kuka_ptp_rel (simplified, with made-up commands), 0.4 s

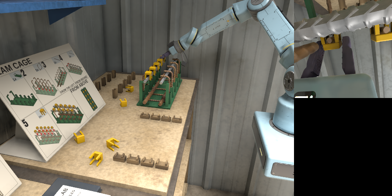R joints 72 54 49 90 22 10 -77, 628 -393 159, 82 0 -57, 1 100 2, 34. Torso joints 544. Base. Camera 376 880 468, 24 -89 -39, -97 -26 0

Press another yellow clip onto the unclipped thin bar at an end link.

PTP_REL {A1 0.92, A2 -4.42, A3 0.12, A4 0.13, A5 -0.28, A6 4.37, A7 1.19}
GRIP(40.8)
